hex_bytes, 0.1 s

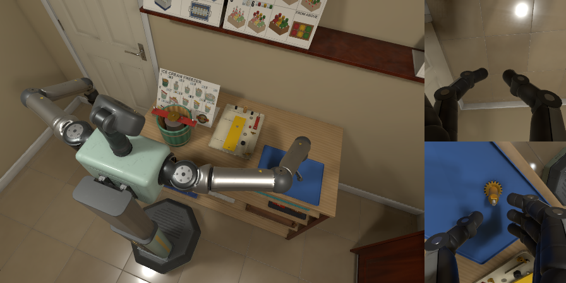R 443 1216 544, -3 100 -2, -89 -4 -44, 31, tips 0 -25 145, 23 24 147, 0 23 147, -23 24 146. L -678 1274 964, -1 100 1, -50 1 -87, 19, tips 0 19 145, 23 -102 129, 0 -17 147, -23 -103 129. Base. Camera 1327, 2 85 53, 100 -3 0

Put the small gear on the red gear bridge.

80C8027FE800800800C0A800800800800800800800800800800800800800800800800800800D93800800800800800800800800800800800800800800800
